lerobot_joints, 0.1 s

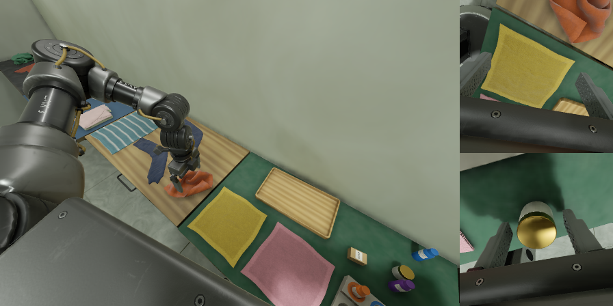R joints 42 57 -121 124 -27 -56 -30, 151 -325 33, 0 0 -100, -35 -94 0, 66. L joints 102 49 -124 127 -66 -8 74, 400 330 260, 0 0 -100, 100 0 0, 110. Torso joints 922. Base. Head 25 48. Camera 122 33 816, 61 28 -75, 42 -91 0
{"right_j1.pos": 41.7, "right_j2.pos": 56.6, "right_j3.pos": -121.0, "right_j4.pos": 124.2, "right_j5.pos": -26.8, "right_j6.pos": -56.3, "right_j7.pos": -29.5, "right_grip.pos": 60, "left_j1.pos": 101.7, "left_j2.pos": 49.3, "left_j3.pos": -123.7, "left_j4.pos": 126.8, "left_j5.pos": -65.6, "left_j6.pos": -8.3, "left_j7.pos": 73.5, "left_grip.pos": 100, "t1.pos": 922.4, "forward.pos": 0.0, "left.pos": 0.0, "turn_left.pos": 0.0, "pan.pos": 24.6, "tilt.pos": 48.2}

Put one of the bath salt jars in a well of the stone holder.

{"right_j1.pos": 41.6, "right_j2.pos": 56.7, "right_j3.pos": -121.0, "right_j4.pos": 124.2, "right_j5.pos": -26.5, "right_j6.pos": -56.4, "right_j7.pos": -29.8, "right_grip.pos": 38, "left_j1.pos": 101.7, "left_j2.pos": 49.3, "left_j3.pos": -123.7, "left_j4.pos": 126.8, "left_j5.pos": -65.6, "left_j6.pos": -8.3, "left_j7.pos": 73.5, "left_grip.pos": 100, "t1.pos": 922.3, "forward.pos": 0.0, "left.pos": 0.0, "turn_left.pos": 0.0, "pan.pos": 24.6, "tilt.pos": 48.2}
